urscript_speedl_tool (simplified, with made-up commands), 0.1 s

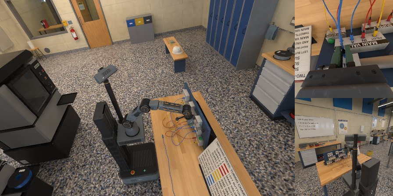R 225 1073 831, 22 98 2, -10 0 100, 12. Base. Camera 1327, -10 65 75, 99 15 0

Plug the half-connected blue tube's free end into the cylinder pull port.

speedl(in_tool([-0.025, 0.031, 0.007, 0.00, 0.00, 0.00]), a=5)
rq_move(255)
set_base([0.000, 0.000, 0.00])
